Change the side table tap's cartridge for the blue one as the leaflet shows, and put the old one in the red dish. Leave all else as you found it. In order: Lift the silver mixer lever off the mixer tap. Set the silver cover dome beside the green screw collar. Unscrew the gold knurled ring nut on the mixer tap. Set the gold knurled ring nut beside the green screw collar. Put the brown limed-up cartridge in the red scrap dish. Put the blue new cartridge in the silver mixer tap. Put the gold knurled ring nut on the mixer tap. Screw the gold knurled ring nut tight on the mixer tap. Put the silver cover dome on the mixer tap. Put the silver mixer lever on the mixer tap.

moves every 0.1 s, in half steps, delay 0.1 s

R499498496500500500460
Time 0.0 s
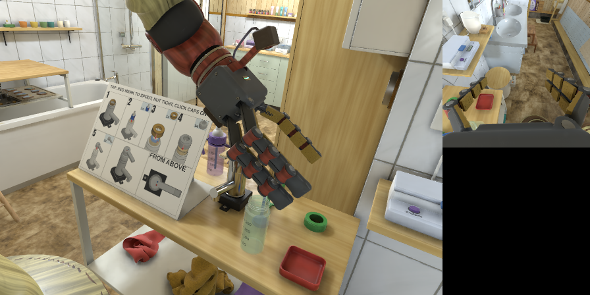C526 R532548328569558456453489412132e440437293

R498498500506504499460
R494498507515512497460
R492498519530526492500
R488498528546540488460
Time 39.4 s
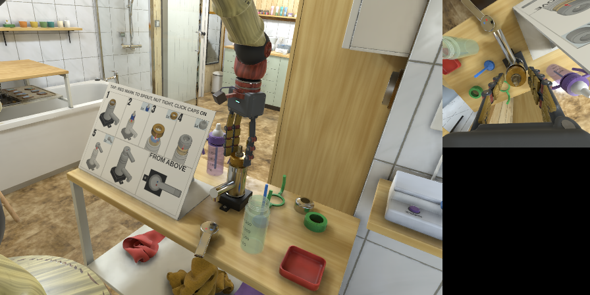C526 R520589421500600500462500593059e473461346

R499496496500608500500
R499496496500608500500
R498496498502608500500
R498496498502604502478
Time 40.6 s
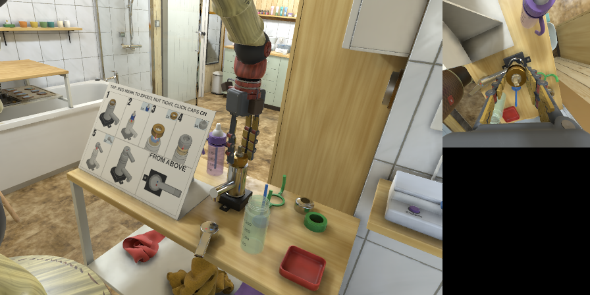C526 R520588421499600500579500562047e473461346

R499498496500456500500
R499498496500414498500
R499498496500392498500
R499496496500392498500
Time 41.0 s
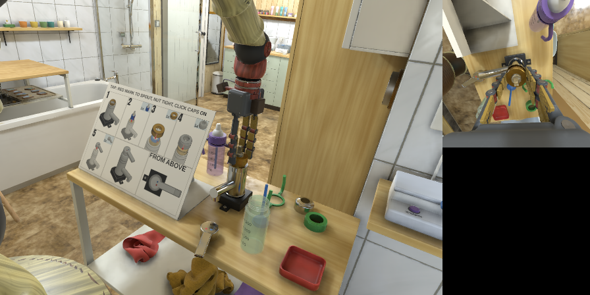C526 R520588421499600500557500582046e473461346

R501496496502390500500
R500496498502390500500
R500496498502392498500
R500496498502392498500
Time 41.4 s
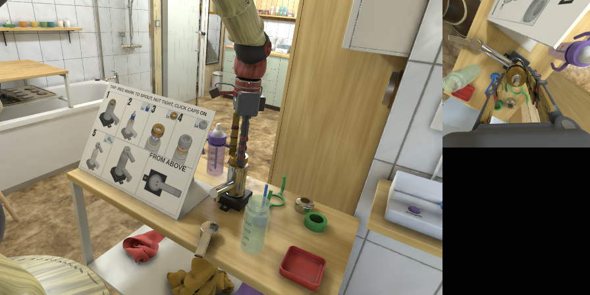C526 R520588421499600500483500599046e473461346

R500496498502392498500
R500496500502390500500
R500496500502390500500
R498496500502392500500
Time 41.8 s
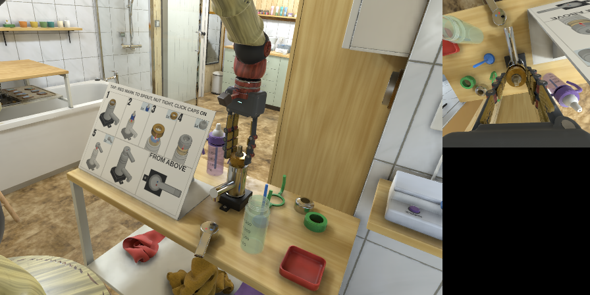C526 R520588421500600499414500551046e473461346

R498496500502392500500
R498496500502390500500
R498496500502390500500
R498496500502392500500
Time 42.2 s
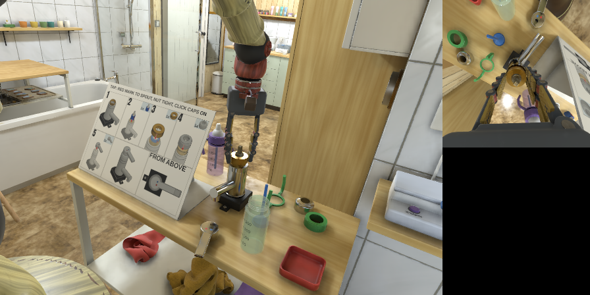C526 R520588421500600499401500485046e473461346

R496496499502392500500
R496496499502392500500
R496496499502390500500
R496496499502390500500
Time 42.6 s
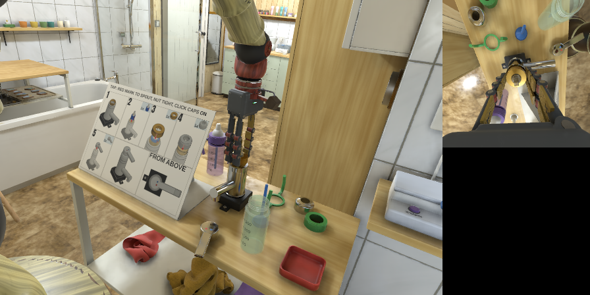C526 R521588421500600500447500415046e473461346

R494496499502392500500
R497496497502392500500
R497496497500392500500
R497496497500396500500
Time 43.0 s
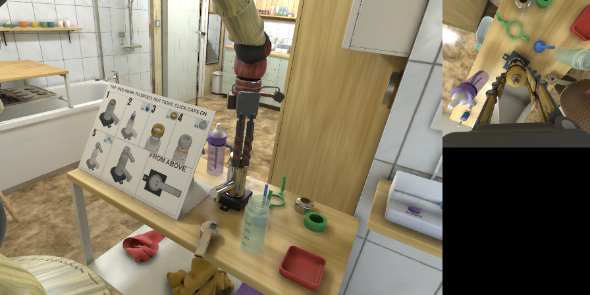C526 R521588421500600500512500401046e473460346

R495496497500420500500
R497496497502450500500
R497492495502476502500
R497490495
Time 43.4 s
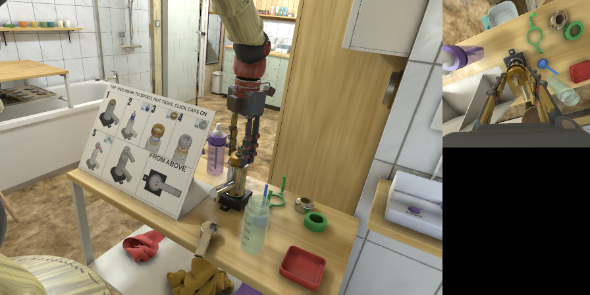C526 R521588421500600500564500424046e472460346

hold
R497494497
hold
hold
R497480495
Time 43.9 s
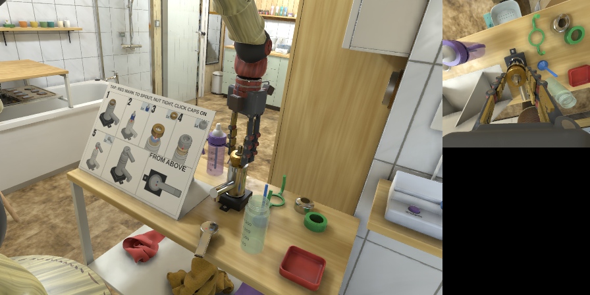C526 R521588421500600500567501426046e472460345

R497462495
R497438495
R501428494
R518442485500506500500
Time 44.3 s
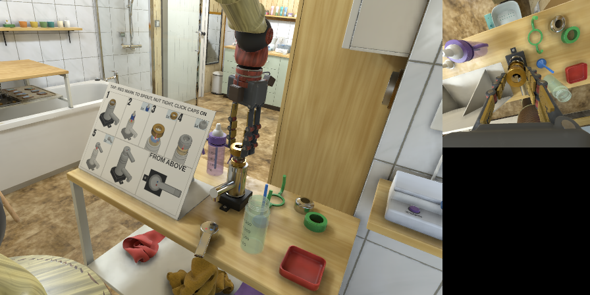C526 R520577421500600501567501426046e470456342

R539468474498512500500
R562494459500522500500
R580508446500532500500
R583520440500538500500
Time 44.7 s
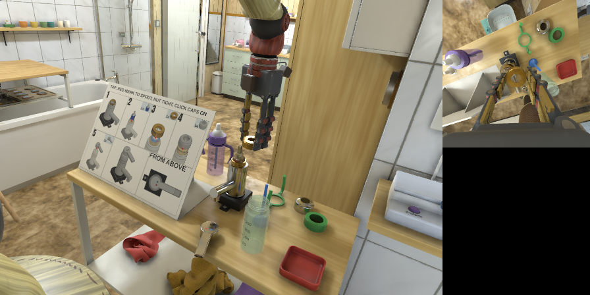C526 R532575414499600500556501417046e475456339

R578524445500538498500
R568534452498538498500
R559542456498538498500
R551554462498540500500
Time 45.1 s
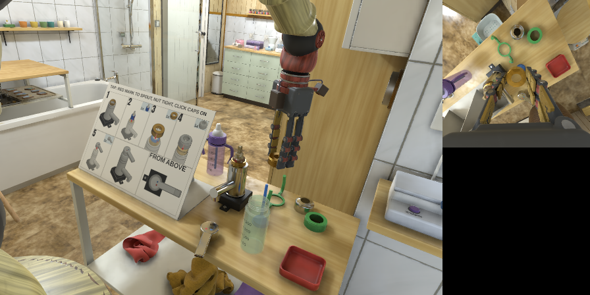C526 R546582404499600500531500405046e483460338

R544566469500540500500
R534578475500538498500
R525586481500538498500
R516596485500536498500
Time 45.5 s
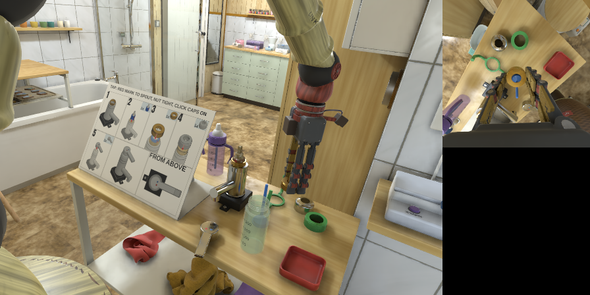C526 R554598399499600500504500400046e491467340

R508600492500532498500
R503590495500522498500
R500572498500512498500
R498548498
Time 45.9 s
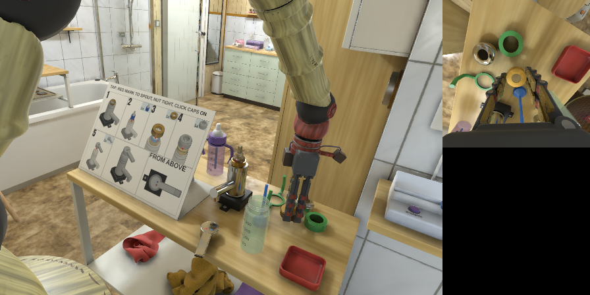C526 R555616398499600499487499401046e496475344

R498528498502500498510
R498512498
hold
R498502498500500500500
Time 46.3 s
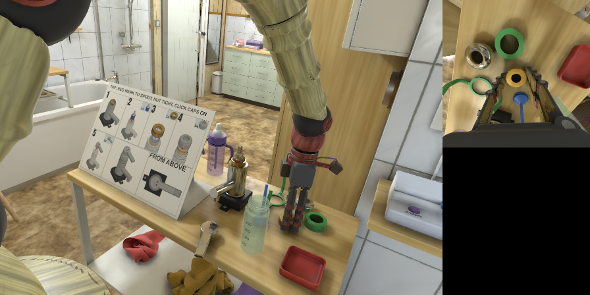C526 R555622398500600500487500401053e498479346

hold
hold
hold
hold
hold
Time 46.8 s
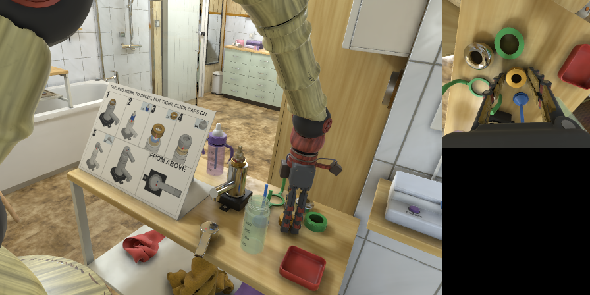C526 R555622398500600500487500401057e498479346

R500482498500500500506
R498464498500500500483
R498434498
R495412497500502500500
R491392502500504500500
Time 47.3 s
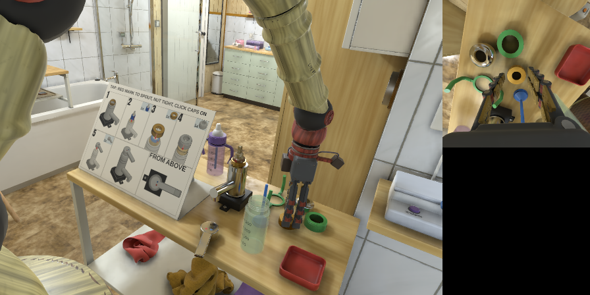C526 R555614398500600500487500401057e495472343

R484388507500506502500
R472392514500506502500
R460400522500506502500
R446410533500506502500
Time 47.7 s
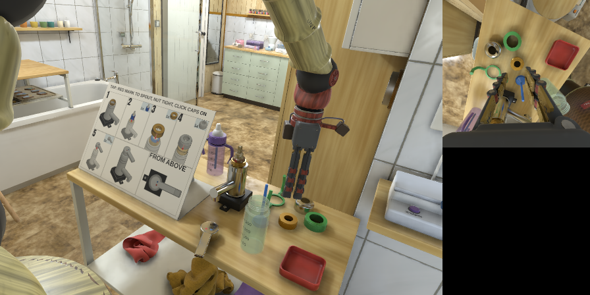C526 R551592400500600501483501402040e486462338

R434422541500506502500
R424438549500506502500
R415454551500506502500
R412466554500506502500
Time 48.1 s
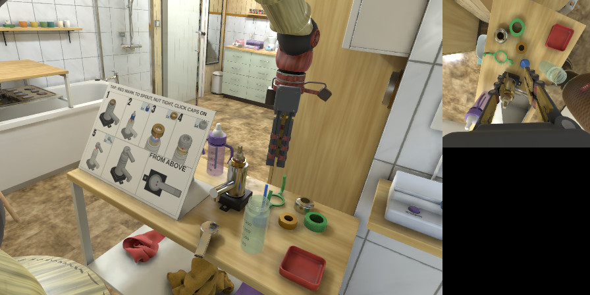C526 R538578410500600500478500402040e476457338

R415472553500506500500
R433488543
R453508527
R477538511
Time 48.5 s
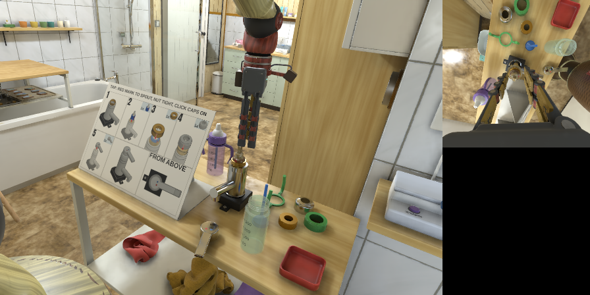C526 R522574420501600500475500403040e470456341

R493554503502500502500
R500552498
R501534496
R497512495
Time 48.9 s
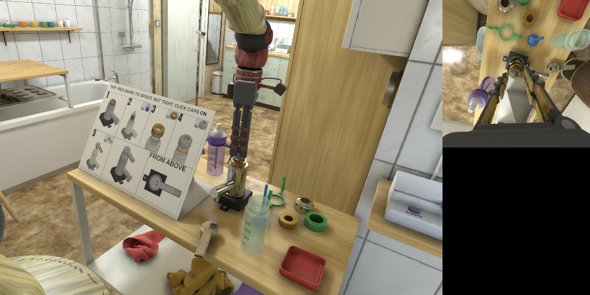C526 R521583421500600500475500403040e472459344

R497500495
hold
R500496498500500500473
hold
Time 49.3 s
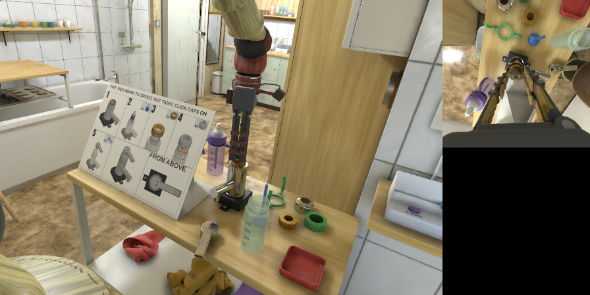C526 R520586421500600500475500403040e472459345

hold
hold
hold
hold
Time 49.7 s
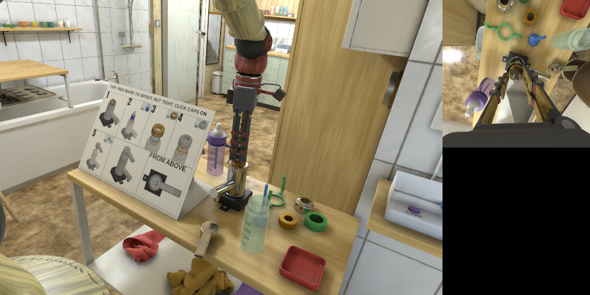C526 R520586421500600500475500403029e472459345

hold
hold
hold
hold
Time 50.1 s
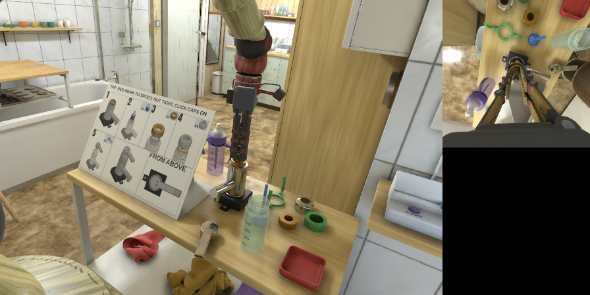C526 R520586421500600500475500403021e472459345

hold
hold
R499484496
R499468496
R499450496
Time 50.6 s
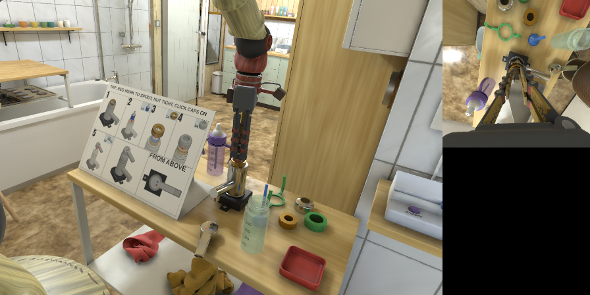C526 R520583421500600500475500403021e471458344

R502442490
R515452469
R529470445500502500500
R542484421500504500500
